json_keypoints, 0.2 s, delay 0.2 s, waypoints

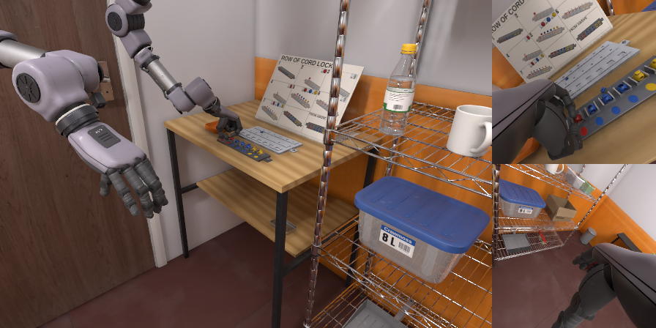R 167 -269 968, 0 0 -100, 100 0 0, 96, tips 15 -12 123, 26 105 124, 5 106 125, -16 106 122, -40 102 103. L 80 366 819, 1 0 -100, -49 -87 -1, 1, tips 15 -33 108, 22 -55 105, 5 -44 74, -11 -40 66, -27 -38 59. Base. Camera 528 -640 1273, -32 83 -45, 94 35 -1
{"right": {"points": [167.5, -268.9, 1088.5, 109.5, -268.7, 968.5, 225.5, -268.8, 968.5], "thumb": [15.0, -12.1, 123.1], "index": [25.9, 105.4, 124.4], "middle": [5.0, 106.4, 125.3], "ring": [-16.1, 106.2, 121.7], "little": [-39.7, 102.0, 103.2]}, "left": {"points": [78.4, 365.2, 939.4, 74.5, 356.6, 819.4, 84.8, 374.8, 819.6], "thumb": [15.1, -33.5, 108.1], "index": [21.7, -55.1, 105.1], "middle": [5.0, -43.7, 74.4], "ring": [-11.3, -40.0, 65.6], "little": [-27.1, -37.7, 59.1]}, "base": [0.0, 0.0, 0.000]}

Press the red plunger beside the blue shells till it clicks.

{"right": {"points": [166.4, -271.4, 1088.9, 108.7, -270.5, 968.8, 224.7, -270.6, 969.1], "thumb": [15.0, -12.0, 123.1]}, "left": {"points": [73.5, 357.7, 940.5, 66.9, 346.5, 820.4, 80.5, 370.1, 820.6], "thumb": [14.8, -33.9, 108.1], "index": [22.7, -68.1, 116.1], "middle": [5.0, -43.7, 74.5], "ring": [-11.5, -39.9, 65.5], "little": [-27.3, -37.5, 58.6]}, "base": [0.3, -0.4, 0.000]}
